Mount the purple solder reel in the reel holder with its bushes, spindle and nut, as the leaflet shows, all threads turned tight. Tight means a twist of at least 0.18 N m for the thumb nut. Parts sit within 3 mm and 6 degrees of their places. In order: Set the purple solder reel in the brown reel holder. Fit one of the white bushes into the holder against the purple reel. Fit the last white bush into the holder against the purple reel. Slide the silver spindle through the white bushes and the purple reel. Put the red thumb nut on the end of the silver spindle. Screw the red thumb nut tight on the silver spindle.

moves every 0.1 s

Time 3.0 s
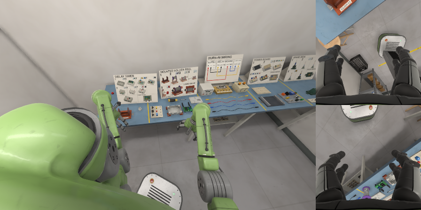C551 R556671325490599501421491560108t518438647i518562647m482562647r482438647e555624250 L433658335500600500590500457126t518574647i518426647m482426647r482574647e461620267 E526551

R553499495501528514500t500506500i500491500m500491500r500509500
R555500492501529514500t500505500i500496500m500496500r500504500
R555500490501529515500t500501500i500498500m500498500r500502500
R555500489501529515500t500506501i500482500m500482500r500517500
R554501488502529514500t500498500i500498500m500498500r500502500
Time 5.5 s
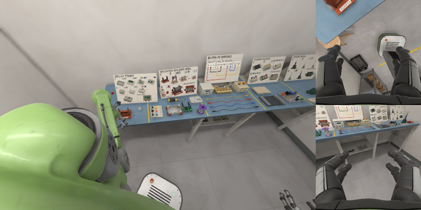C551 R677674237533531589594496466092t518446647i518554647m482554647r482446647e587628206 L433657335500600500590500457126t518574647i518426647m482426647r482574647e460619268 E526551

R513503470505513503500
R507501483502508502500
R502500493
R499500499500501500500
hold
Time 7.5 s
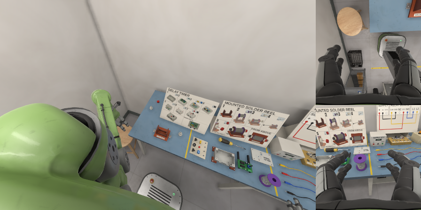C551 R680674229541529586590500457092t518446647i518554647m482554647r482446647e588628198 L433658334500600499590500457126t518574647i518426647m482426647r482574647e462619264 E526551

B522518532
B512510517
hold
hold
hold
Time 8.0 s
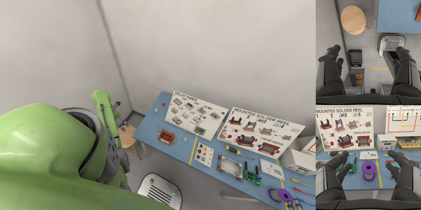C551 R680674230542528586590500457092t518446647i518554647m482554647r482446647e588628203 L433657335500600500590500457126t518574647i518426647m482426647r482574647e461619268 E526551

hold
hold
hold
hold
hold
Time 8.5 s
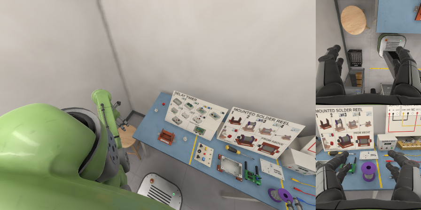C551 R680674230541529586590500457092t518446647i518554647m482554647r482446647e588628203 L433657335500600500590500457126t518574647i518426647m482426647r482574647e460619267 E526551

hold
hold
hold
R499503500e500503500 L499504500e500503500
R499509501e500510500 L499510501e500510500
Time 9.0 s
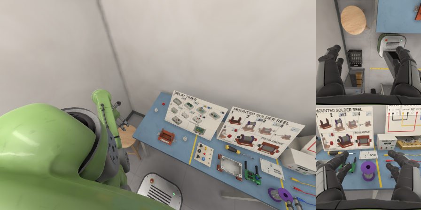C551 R680675230541529586590500457092t518446647i518554647m482554647r482446647e588628203 L433658335500600500590500457126t518574647i518426647m482426647r482574647e460619268 E526551

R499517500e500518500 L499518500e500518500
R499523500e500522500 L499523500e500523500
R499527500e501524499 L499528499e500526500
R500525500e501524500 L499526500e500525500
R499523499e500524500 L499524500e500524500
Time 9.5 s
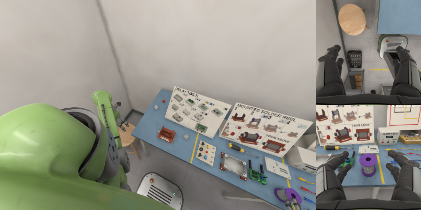C551 R680676230541528587590500457092t518446647i518554647m482554647r482446647e588628203 L433659335500600500590500457126t518574647i518426647m482426647r482574647e460620268 E526551

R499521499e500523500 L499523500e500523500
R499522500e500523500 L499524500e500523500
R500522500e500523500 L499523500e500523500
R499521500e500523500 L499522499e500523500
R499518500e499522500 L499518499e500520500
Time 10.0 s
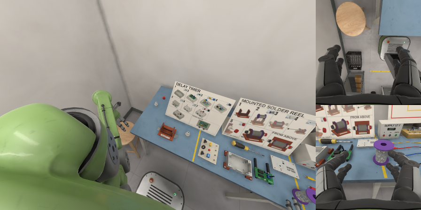C551 R680676230541529586590500457092t518446647i518554647m482554647r482446647e588627203 L433659335500600500590500457126t518574647i518426647m482426647r482574647e460619268 E526551

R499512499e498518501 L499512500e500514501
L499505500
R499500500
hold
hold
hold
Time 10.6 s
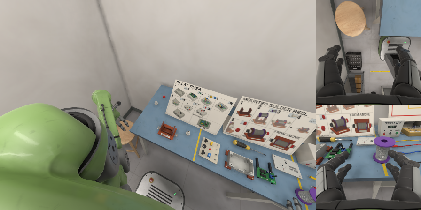C551 R680675230541529586590500457092t518446647i518554647m482554647r482446647e588629203 L433658335500600500590500457126t518574647i518426647m482426647r482574647e460619268 E526551

R507500500500505500500
R515500501500511500500
R518501502500513500500
R518500502500513500500
R515500502500512500500
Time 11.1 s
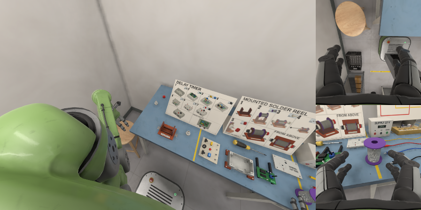C551 R687675231555529579582500443092t518446647i518554647m482554647r482446647e585630206 L433658335500600500590500457126t518574647i518426647m482426647r482574647e460619268 E526551

R512500502500510499500
R506500500500506499500
hold
R500499499
hold
R501500502t500504500i500498500m500498500r500502500
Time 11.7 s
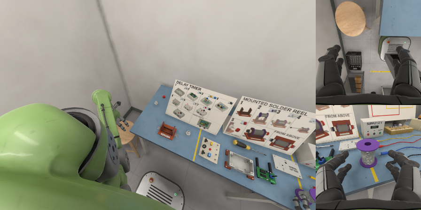C551 R691676231562528573576500435092t518446647i518554647m482554647r482446647e584631208 L433658335500600500590500457126t518574647i518426647m482426647r482574647e460619268 E526551

R507503509t500510500i500492500m500492500r500508500
R514506518t500512500i500489500m500489500r500511500
R519508523i500489500m500489500r500511500
R520509524t500505500i500488500m500488500r500512500
R517508521t500503500i500488500m500488500r500512500
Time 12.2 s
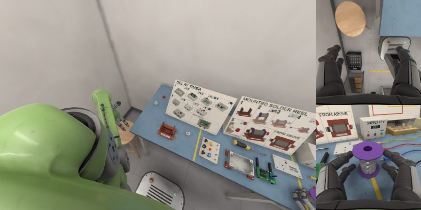C551 R699679240562528573577500436067t518458647i518541647m482541647r482459647e591630209 L433658335500600500590500457126t518574647i518426647m482426647r482574647e460619268 E526551

R514507517t500504500i500488500m500488500r500512500
R510504513t500508500i500488500m500488500r500512500
R507502509t500512500i500488500m500488500r500512500
R503501505t500512500i500487500m500487500r500513500
Rt500513500i500487500m500487500r500513500
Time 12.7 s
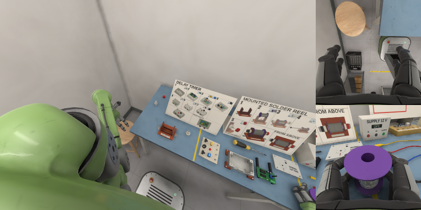C551 R704682247562528573576500436036t518471647i518523647m482523647r482477647e597629211 L433658335500600500590500457126t518574647i518426647m482426647r482574647e460619268 E526551

Rt500513500i500494500m500494500r500506500
Rt500512500i500494500m500494500r500506500
Rt500508497i500486495m500486495r500514495
Rt500502500i500497500m500497500r500503500
Rt500501500
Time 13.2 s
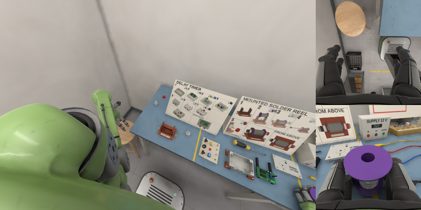C551 R704682247562528573576500435005t518487645i518508645m482511646r482489646e597629211 L433658335500600500590500457126t518574647i518426647m482426647r482574647e460619268 E526551

R498498499t500501500i500500501m500497499r500503499
Rt500501500i500502500m500501500r500499500
hold
Rr500498500
hold
R499493499t500504500i500496500r500505500
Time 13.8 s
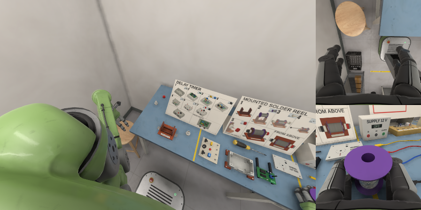C551 R704682247562528573576500435009t518487646i518513646m482514647r482487647e597629211 L433658335500600500590500457126t518574647i518426647m482426647r482574647e460619268 E526551

R499483499r500505500
R495473504499497498500t500499500i500499500r500501500
R488464512496492495500t500512494i500483492m500481492r500516491
R478460521494486492500t500524486i500467479m500465479r500532479
R470460529492481489500t500532479i500459469m500458468r500540468
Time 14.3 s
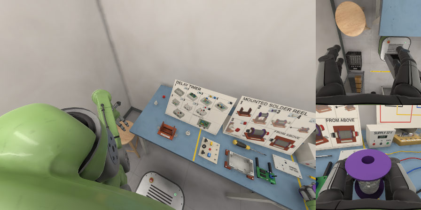C551 R699669252556529578582492444000t518493644i518503642m482506644r482496643e590628213 L433658335500600500590500457126t518574647i518426647m482426647r482574647e460619268 E526551

R466461534491478487500i500467475m500463471r500536471
R465462535490476486500i500468477r500536472
R465462535490476486500i500469478m500463472
R465462535490476487500
R465464535491476487500m500462471
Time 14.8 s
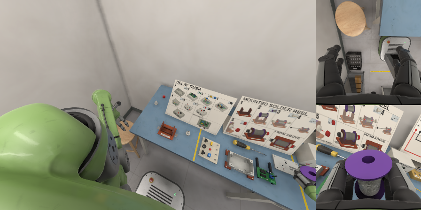C551 R680650270529534590592464484000t518493644i518502642m482506643r482497642e585626216 L433658335500600500590500457126t518574647i518426647m482426647r482574647e460619268 E526551

R464466534491475486500
R463470533491475486500
R463472531492475486500
R462475530493475486500
R461478529494475485500
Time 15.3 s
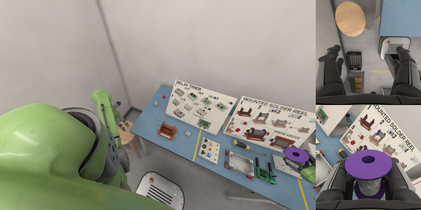C551 R661636287500544590577443528000t518493644i518502642m482506643r482497643e585622221 L433658335500600500590500457126t518574647i518426647m482426647r482574647e460619268 E526551

R461481528494475485500
R460484526495475486500i500469478
R460487525496475486500
R459490524496475485500t500529480
R459492523496475485500
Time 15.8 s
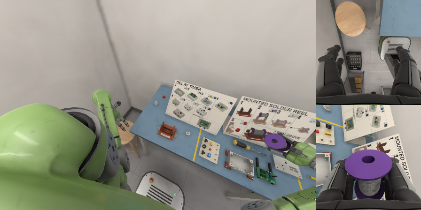C551 R640630301476554580540430559000t518493644i518502642m482506643r482497643e584618228 L433658335500600500590500457126t518574647i518426647m482426647r482574647e460619267 E526551

R458494521497475486500
R458495520498475486500m500462470 L499500499
R458496519498474486500i500469479
R458496519499474486500
R459496518499475486500
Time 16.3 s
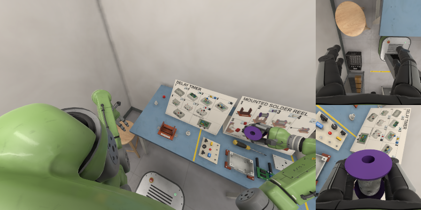C551 R618629311459566563492428569000t518493644i518502642m482506643r482497643e581616234 L433658335500600500590500457126t518574647i518426647m482426647r482574647e460619267 E526551

R459495517499475486500
R459495516500474486500
R459495515500474487500
R460495513500475487500
R460495512501475487500
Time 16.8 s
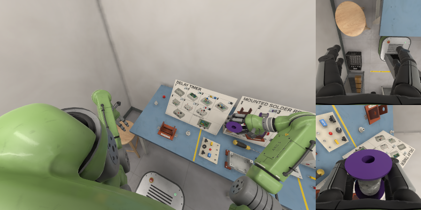C551 R596628319453577542445437555000t518493644i518502642m482506643r482497643e577612242 L433658335500600500590500457126t518574647i518426647m482426647r482574647e460619267 E526551

R460495511501475488500
R461496510501474488500
R461498509502474488500i500470479
R461500509502475488500
R462503509502475489500
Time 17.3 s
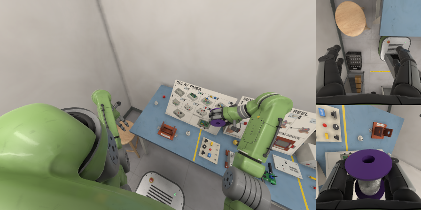C551 R578628323455586525417450523000t518493644i518502642m482506643r482497643e570607248 L433658335500600500590500457126t518574647i518426647m482426647r482574647e460619267 E526551

R462505508502474489500
R463509507502475489500i500470480
R463511507502475489500
R463514506502474489500
R463515506503474489500m500461469
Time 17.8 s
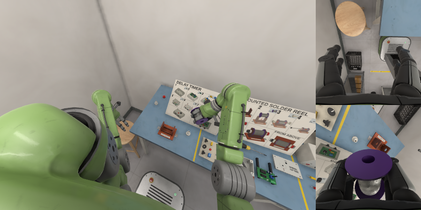C551 R556635328467594507408470475000t518493644i518503643m482506643r482497642e561606254 L433658335500600500590500457126t518574647i518426647m482426647r482574647e461619267 E526551

R463518506503475490500e481509509
R463520505503475490500e481508508
R464522505503475490500e480507506
R464523504503474490500e480508507 Le500499501
R464524504503474490500e479508506 Le500498500
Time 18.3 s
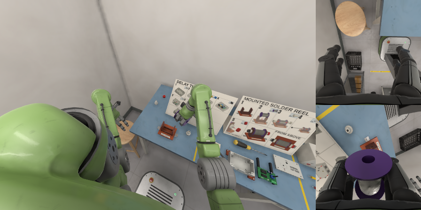C551 R539645331483598499423486437000t518493644i518503643m482506643r482497643e551609259 L433657335500600500590500457126t518574647i518426647m482426647r482574647e461618267 E526551

R467523504503476491500
R470521504503478492500t500529479e482508503
R476517502503482493500
R482513501502487495500
R489507500502492497500
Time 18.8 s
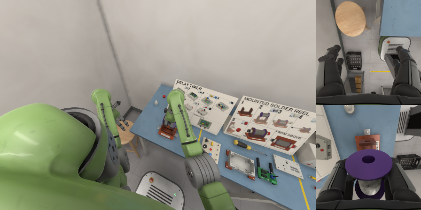C551 R523657333499600499455499411000t518493644i518503643m482506643r482497642e542613261 L433657335500600500590500457126t518574647i518426647m482426647r482574647e461618267 E526551

hold
R500498499
hold
Ri499470480
hold
hold
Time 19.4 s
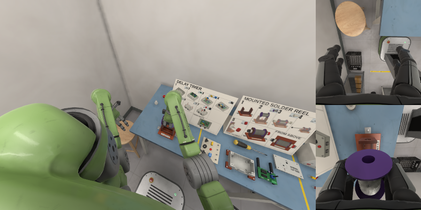C551 R522658334500600500457500410000t518493644i518503643m482506643r482497642e541614261 L433657335500600500590500457126t518574647i518426647m482426647r482574647e461618267 E526551

R501498498
hold
Ri499470481
hold
Rm500461468
R500498499500500501500i499470480
R501503499502500504500i499470480
R501509499503501507500i499470480
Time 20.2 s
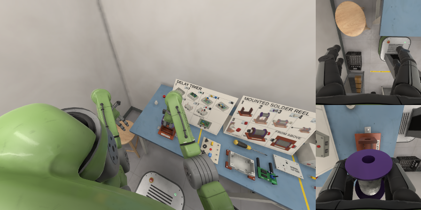C551 R522659334498600501457500410000t518494644i518503643m482506643r482497642e542615260 L433657335500600500590500457126t518574647i518426647m482426647r482574647e461618267 E526551

R501513499504502508500i499470480
R501511500504501508500
R501508499503501505500
R500504499
R500508499
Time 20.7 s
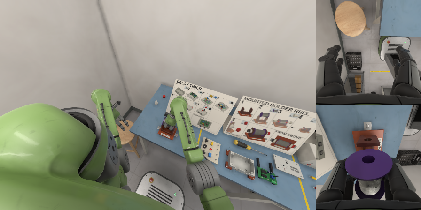C551 R522665334488599506455500411000t518494644i518503643m482506643r482497642e544620257 L433657335500600500590500457126t518574647i518426647m482426647r482574647e461618267 E526551

R500514499i499470481
R501518498i499470481
R501518498i499470481
R501515498i499470481m499461468
R500511499i499470481m499461468
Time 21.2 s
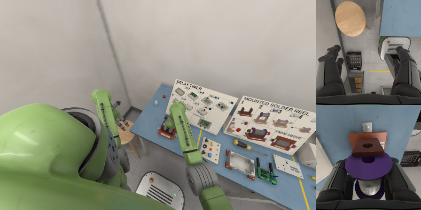C551 R522675334488599506455500411000t518494644i518503643m482506643r482497642e545624256 L433657335500600500590500457126t518574647i518426647m482426647r482574647e461618267 E526551

R500504499i499470481m499461468
Ri499470481m499461468
Ri499470481m499461468
Ri499470481m499461468
R500500499t500523486i499477487m499468478r500529481
R500500499500500499500t500508496i500491496m500488494r500511495
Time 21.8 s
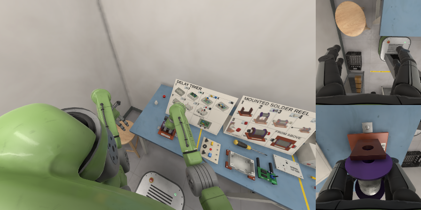C551 R522677334488599506455500411000t518493644i518503643m482506643r482496643e545625255 L433657335500600500590500457126t518574647i518426647m482426647r482574647e461618267 E526551

R500499499499499498500t500499500i500500501m500500501r500500501
R499498498498499496500t500499500i500501500m500501500r500499500
R499498498497499494500t500500499i500502500m500501499r500499499
R499499498497499493500t500500499i500503500m500501499r500499499
R499498499497498493500t500495500i500508501m500505500r500494500
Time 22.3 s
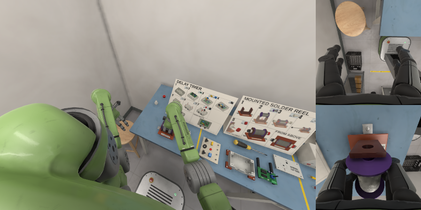C551 R522678334496600502457500410000t518490645i518506644m482509644r482494643e543623258 L433657335500600500590500457126t518574647i518426647m482426647r482574647e461618267 E526551

Rt500488501i500516502m500512502r500486502
R500497499t500487501i500517501m500514502r500483502
Rt500489501i500515501m500512501r500484502
R500498498i500510500m500508500r500490501
Rt500499501i500501501m500501501r500494501
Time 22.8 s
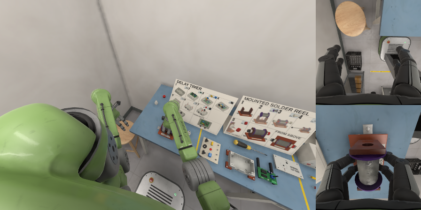C551 R521677334500600500458500409037t518474646i518527646m482525646r482473646e541622260 L433657335500600500590500457126t518574647i518426647m482426647r482574647e461618267 E526551

Rt500507499i500489498m500489498r500510498
Rt500520493i500470489m500470489r500530489
R501501498t501500500i500498500m500499500r500503500
Rt500507498i500492498m500491497r500508498
R500497499t500512496i500483493m500484493r500513495
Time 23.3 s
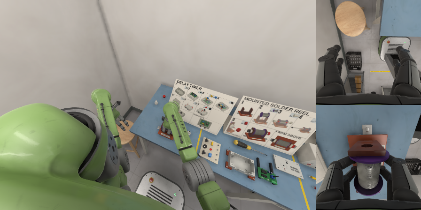C551 R521678333500600500458500409021t519481645i518517645m482516645r482482645e542623259 L433657335500600500590500457126t518574647i518426647m482426647r482574647e461618267 E526551

Rm500480491r500518492
Rt500507498i500489496m500490496r500509497
Rt500498501i500501501m500502501r500498501 L506501504503501498500t500494500i500506500m500506500r500494500
Rt500494502i500508503m500508503r500492503 L515504515507503494500t500489500i500511500m500511500r500489500
Rt500494501i500508502m500508502r500492502 L525506526511506490500t500489500i500512500m500512500r500488500
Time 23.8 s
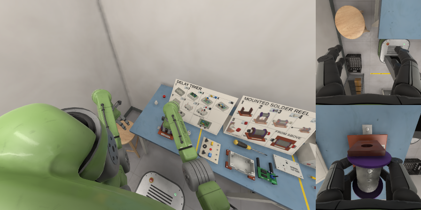C551 R521678334500600500458500409009t518485644i518510643m482509643r482489643e541623259 L436658338504600504589498455119t518568647i518432647m482432647r482568647e461619267 E526551

Ri500506501m500506501r500493501 L533508535515508488500t500491500i500511500m500511500r500489500
R500492499t500497500i500504500m500503500r500496500 L537510540518509486500t500494500i500511500m500511500r500489500
R501482499t500497500i500503500m500502500r500497500 L539511542519509484500t500495500i500511500m500511500r500489500
R502469498500502501500t500489501i500511501m500512501r500490501 L540511542519510484500t500495500i500511500m500511500r500489500
R503459498499506502500t500481501i500520501m500522501r500481501 L540510543519510484500t500493500i500504500m500504500r500496500
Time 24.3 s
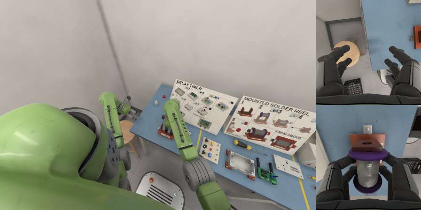C551 R521672333500600500457500410029t518476645i518522645m482520645r482478645e542620259 L456663360531591529580492440090t518556647i518450647m482450647r482550647e460627271 E526551

R507459498497513504500t500474501i500527501m500529501r500474501 L540510543520509484500t500492500i500504500m500504500r500496500
R512471497496522507500t500479500i500527499m500528499r500476500 L540511543520509484500t500491500i500504500m500504500r500496500
R516486495494528509500t500492500i500511500m500512500r500489500 L540512543520509484500t500499500i500508500m500508500r500492500
R518494496494530510500t500502500i500501500m500500501r500499500 L540512544520509484500t500487499i500526496m500526496r500474496
R518497496494530511500i500495501m500494501r500504501 L536511541518508485500t500499500i500500499m500500499r500500499
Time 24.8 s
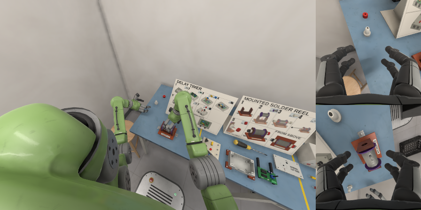C551 R526659333488599497430489430083t519451646i518550646m482551646r482451646e547612260 L475669382557568546567493426074t518548647i518457647m482457647r482543647e459634280 E526551

R517498496494530511500 L532509535516507487500t500499499i500493500m500493500r500507500
R516499495493530510500r500502500 L525507528513505490500t500504500
R515500495493530510500 L520505520510504492500
R515502495493529511500e513503492 L513502513507502495500e500499510
R516503495492529511500e512503492
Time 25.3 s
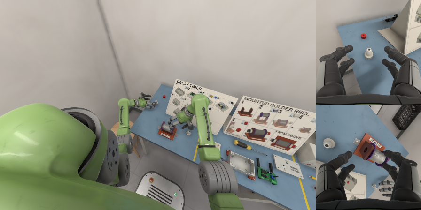C551 R534658331467595498408468479075t519455646i518546647m482545647r482455647e554611255 L489673398574544551557499418073t518545647i518456646m482456646r482544646e458635291 E526551

R516504494491529511500e512503491
R516505495491529511500
R515505495491528512500
R515504495491527512500 L500500499
R515504495490527512500
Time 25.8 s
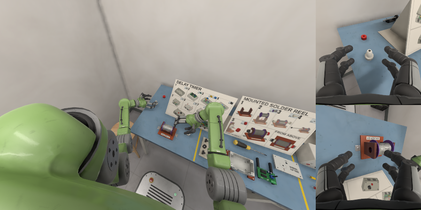C551 R541661330449586506420450534075t519455646i518545647m482545647r482455646e559613249 L490673399574543552557500418074t518545647i518455646m482455646r482545646e458635291 E526551

R516504495490527513500
R516503495490527513500
R515503494489527514500
R515504494489526515500
R515505494489525515500
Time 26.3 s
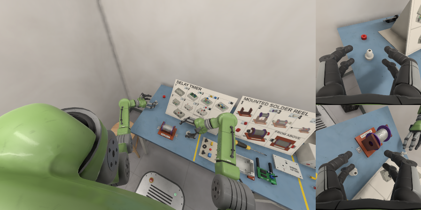C551 R550664328434573520466447578075t519455646i518545647m482545647r482455646e563614243 L490674399574543552558500418074t518545647i518455646m482455646r482545646e458635291 E526551

R516505495488525516500
R516507495488525516500
R516509494488524517500
R516510494489524518500
R516510494489524518500
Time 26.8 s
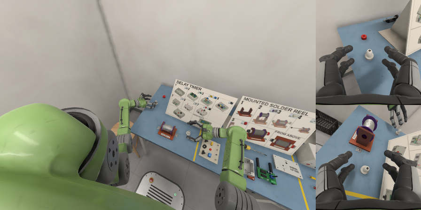C551 R558667326427557537519465592075t519455646i518545647m482545647r482455646e565616237 L490674399574543552558500418074t518545647i518455646m482455646r482545646e458635291 E526551

R515511494488523518500
R514510494489522518500
R513510495491520516500
R511509495492516513500
R508506496494512510500
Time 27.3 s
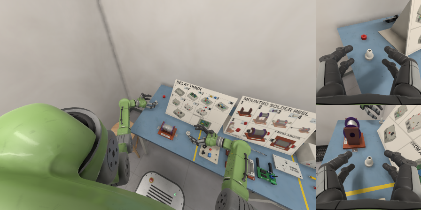C551 R565672324429544555559494581075t519455646i518545647m482545647r482455646e565618232 L490674399574543552558500418074t518545647i518455646m482455646r482545646e458635291 E526551

R505504497496508506500
hold
hold
hold
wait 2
R500498500 L501498498
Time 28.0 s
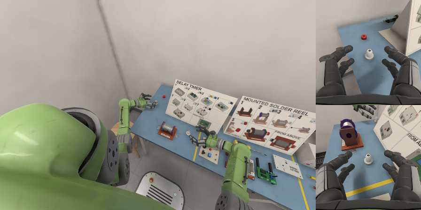C551 R566673324431543558564500576075t519455646i518545647m482545647r482455646e564619231 L490674399574543552558500418074t518545647i518455646m482455646r482545646e458635291 E526551

hold
hold
hold
L508507503
L516514508
